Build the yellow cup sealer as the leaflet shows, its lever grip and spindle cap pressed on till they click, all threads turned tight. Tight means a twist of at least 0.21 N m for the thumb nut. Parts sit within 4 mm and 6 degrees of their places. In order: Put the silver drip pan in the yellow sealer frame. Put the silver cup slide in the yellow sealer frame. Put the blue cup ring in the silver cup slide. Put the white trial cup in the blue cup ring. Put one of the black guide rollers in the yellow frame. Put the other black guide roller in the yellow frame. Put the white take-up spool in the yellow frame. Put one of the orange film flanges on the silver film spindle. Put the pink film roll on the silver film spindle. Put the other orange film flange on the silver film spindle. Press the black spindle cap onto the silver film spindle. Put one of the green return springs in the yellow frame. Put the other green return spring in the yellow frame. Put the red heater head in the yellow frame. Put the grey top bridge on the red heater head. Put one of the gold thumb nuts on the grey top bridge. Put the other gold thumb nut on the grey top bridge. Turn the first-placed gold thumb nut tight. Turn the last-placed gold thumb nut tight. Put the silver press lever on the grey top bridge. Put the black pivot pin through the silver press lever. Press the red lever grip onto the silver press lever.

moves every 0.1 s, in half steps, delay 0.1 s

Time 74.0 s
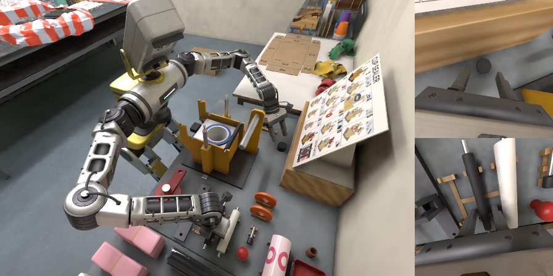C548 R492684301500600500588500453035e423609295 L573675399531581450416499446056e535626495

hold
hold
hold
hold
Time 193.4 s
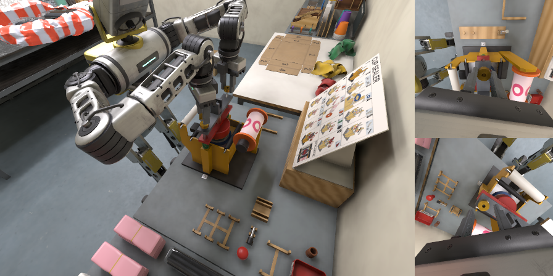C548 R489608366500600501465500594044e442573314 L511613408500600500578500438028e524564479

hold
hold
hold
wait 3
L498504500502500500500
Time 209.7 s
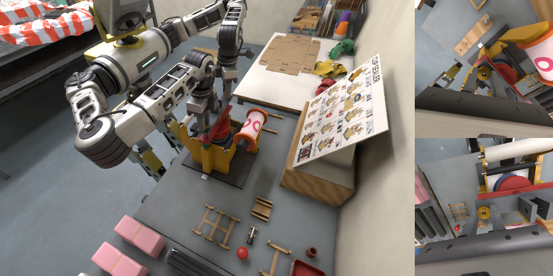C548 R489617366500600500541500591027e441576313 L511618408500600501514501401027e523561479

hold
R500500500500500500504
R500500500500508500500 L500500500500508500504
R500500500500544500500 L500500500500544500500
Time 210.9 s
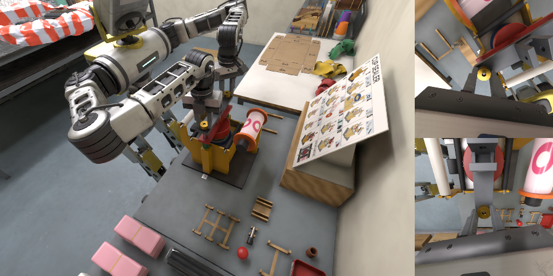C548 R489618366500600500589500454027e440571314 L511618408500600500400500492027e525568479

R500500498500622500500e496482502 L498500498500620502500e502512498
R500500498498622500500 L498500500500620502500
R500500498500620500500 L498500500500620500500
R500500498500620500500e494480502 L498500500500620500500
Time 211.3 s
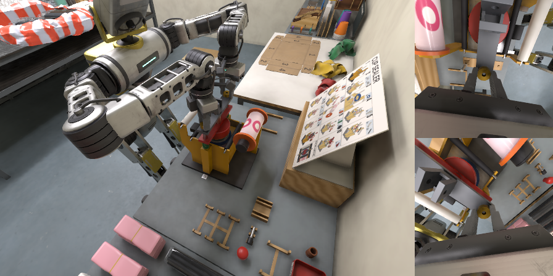C548 R489618366500600500521500402027e439568314 L511618408500600500430500572027e526572478

R500500498498620500500 L498500500502622500500
R500500498500622500500 L496500500502622500500e502508496
R500500498500622500500 L496500500500620500500
R498500498498620500500 L496500500502620500500
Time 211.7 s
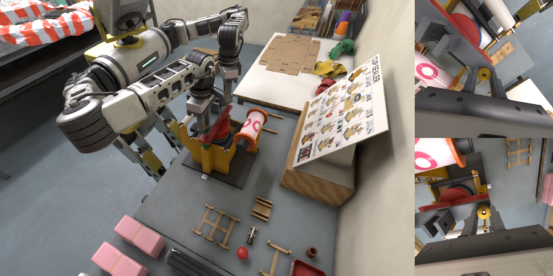C548 R489618366500600500437500422027e438564315 L511618408500600500511500599027e526574478

R498500498500620500500e494480504 L496500500502622500500
R498500498500620500500 L498500502502622500500
R498500498500618500500 L498500502502620500500e500504496
R498500498500610502500 L498500502502610500500
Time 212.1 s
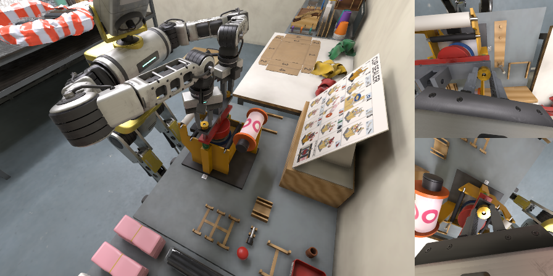C548 R489618366500600501400500498027e437560315 L511618408500600500584500555027e526577477

R498500498500594502500e496480506 L498500502502592500500
R498500498500556502500 L498500502502556500500
R498500498498520502500
hold
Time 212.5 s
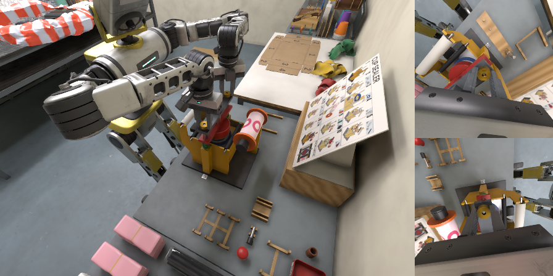C548 R489618366500600501409500541027e436557316 L511618408500600500599500514027e527578477

L498500502502500500500
R498500498500500500512 L498500502502500500512
hold
hold
L500500500
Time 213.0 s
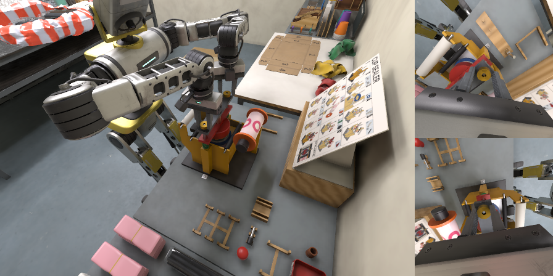C548 R489618366500600501409500542027e436557316 L511618408500600500599500513039e527578477

hold
hold
R500500500500492502500 L500500500500494500500
R500500502500458500500 L500500500500460500500
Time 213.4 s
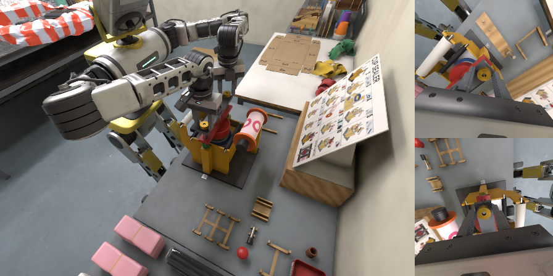C548 R489618365500600500409500541039e436557316 L511618408500600501599500514039e527578476

R500500500500420500500 L500500500500420500500
R500500500500396500500 L500500500500394500500
R502500500500386500500e506516498 L500500500500384500500e498486504
R502500500500380500500 L500500500500380500500
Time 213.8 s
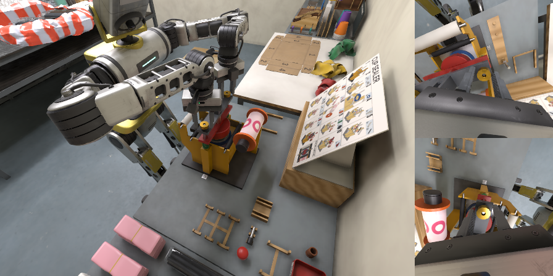C548 R489618365500600500400500493039e437560315 L511618408500600501581500559039e527577477

R500500500500380500500 L500498500500380500500
R500502500500380500500e504516496 L500500500500380500500
R500500500500380500500 L500500500500380498500
R500500500500380500500 L500500502500380498500e496480502
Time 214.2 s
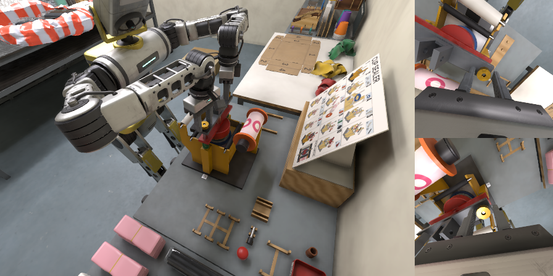C548 R489618365500600500451500413039e438565314 L511618408499600500495500600039e526574478

R502500500500380500500 L500500500500380500500
R500500500500378500500 L500500500500380500500
R500500502500378500500e504512500 L500500500500380500500e498484502
R500500500500380500500 L500500500500380500500
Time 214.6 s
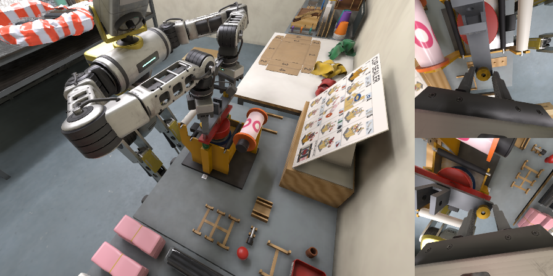C548 R489618365500600500536500407039e439569314 L511618408500600500420500560039e525570478

R500500502500380500500 L500500500500380500500
R500502502500380500500e504512500 L500500500500378500500e496484502
R500500500500380500500 L500498498498378500500
R500500500500380500500 L498500500500380500500
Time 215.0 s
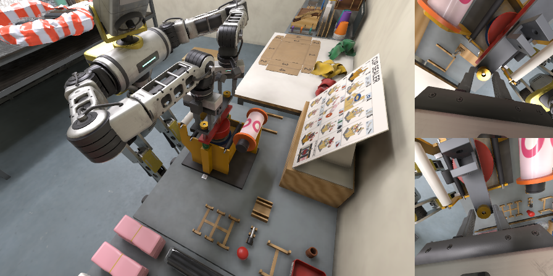C548 R489618366500600500595500469039e440571314 L511618408500600500403500475039e525567479

R500500500500380500500 L500500500500380500500e496484502
R500500500500380500500 L500500500500380500500
R500500500500380500500e502508500 L500500500500380500500e494478502
R500500500500380500500 L500500500500380500500
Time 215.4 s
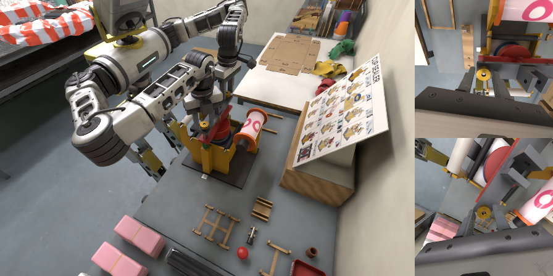C548 R489618366500600500585500553039e441574313 L511618408500600501457501410039e524563479

R500500500500380500500 L502500498500380500500
R498500500500378500500e502510500 L500500500500380500500e492480500
R498500500500382500500 L500500500500382500500
R498500500500398500500 L500498500500398498500
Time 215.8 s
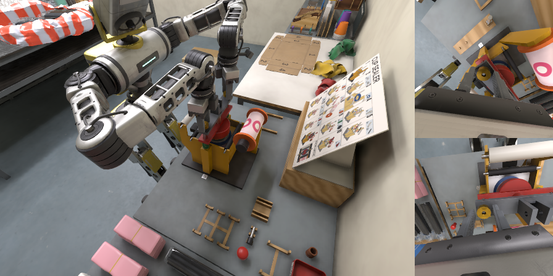C548 R489618366500600500523500597039e441576313 L511618408500600501532501405039e523560479

R500500500500420500500 L500500500500422500500
R502500500500454500500 L500500500500456500500
R500500500500484500493 L500500500500484500493
hold
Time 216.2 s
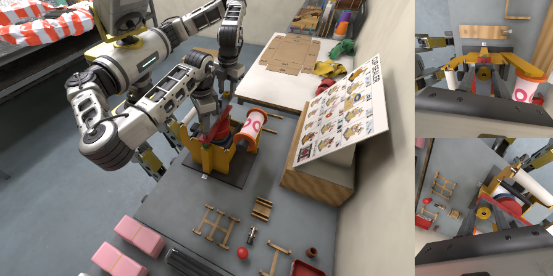C548 R489618366500600500465500594038e442578313 L511618408500600501579501439039e522558479

R500500498500502500493 L500500500500500500493
hold
R500500500500500500493 L500500500500500500493
hold
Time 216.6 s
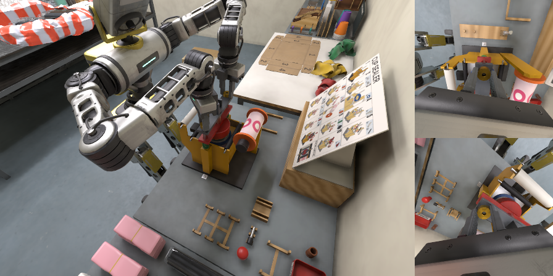C548 R489618365500600500465500594027e442578313 L511618408500600501580501440028e522558479

R500500500500508500500 L500500500500508500500
R500500500500542500504e498490498 L500500500500542500504e500500502
R500500500500580500500 L500500500500580500500
R500500500500604500500 L500500500500604500500
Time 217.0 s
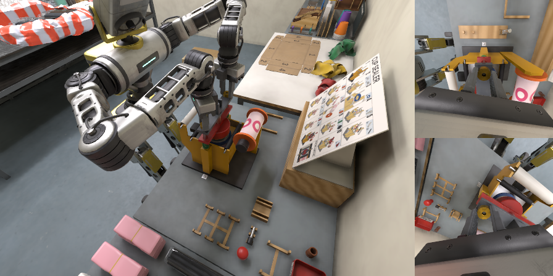C548 R489618366500600500485500599027e441577313 L511618408500600501566501425027e522559479

R502500500500614500500 L500500500500614500500
R502500500500620500500e496484500 L500500500500620500500e506518502
R502500500500622500500 L500500500500620500500
R502500500500620500500 L498500500500620502500
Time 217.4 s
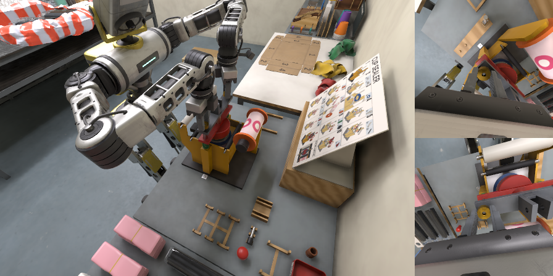C548 R489618366500600500563500577027e441574313 L511618408501600500488501401027e523563479

R502500498500620500500 L498500500500620502500e506518502
R502500498500620500500 L498500500500620502500
R502500498498622500500e498482502 L498500500500620502500
R502500498498622500500 L498500500500622502500
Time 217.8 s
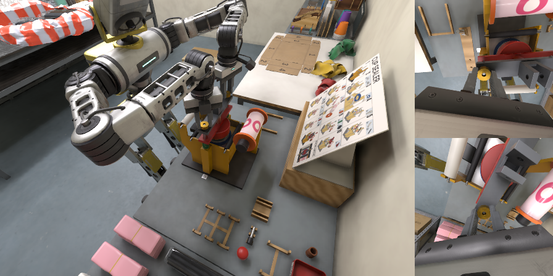C548 R489618366500600500600500500027e440572314 L511618408501600500416500446027e525567479

R500500498498620500500 L498500500500622500500e502510498
R500500496498620500500 L498500500502620500500
R500500496498620500500e496482502 L498500500502620500500
R500500496498620500500 L498500500502620500500
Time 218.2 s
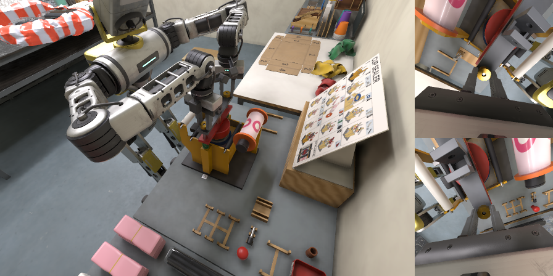C548 R489618366500600500564500423027e440569314 L511618408500600500405500531027e525570478

R500500498498622500500 L498500500502620500500
R498500498498622500500e496480502 L498500500502622500500e502512498
R498500498498620500500 L498500500500622500500
R498500498498620502500 L498500500502620500500
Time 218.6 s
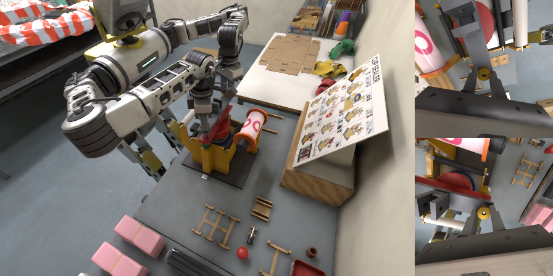C548 R489618366500600500480500402027e439566314 L511618408500600500464500593027e526573478

R498500498500620502500e496480504 L498500500502620500500e500508496
R498500498500620500500 L498500500500620500500
R498500498498620500500 L498500500502620500500
R498500500500620500500 L498500500502622500500
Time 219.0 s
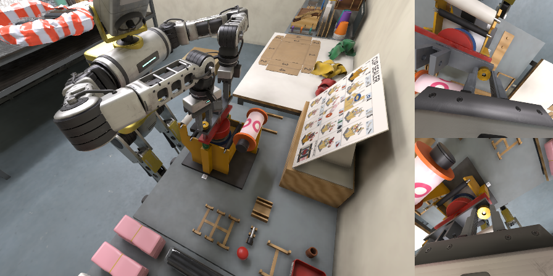C548 R489618365500600500412500452027e438562315 L511618408500600500549500587027e526576477

R498500500500618500500e494478506 L498500502502618500500e502510498
R498500500500602500500 L498500502502602500500
R498500500500580500500 L498500502502580500500
R498500500500546500500 L498500502502546500500
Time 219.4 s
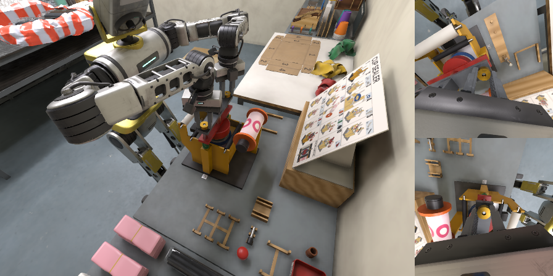C548 R489618365500600500404500529027e436558316 L511618408500600500596500527027e527578477

hold
hold
hold
R500500500500500502512 L500500502502500500512
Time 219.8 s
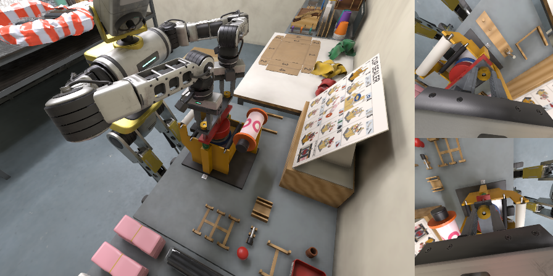C548 R489618365500600500409500542027e436558316 L511618408500600500599500514027e527579477

hold
R500500500500500500500
hold
R500500500500478500500 L498500500500478500500
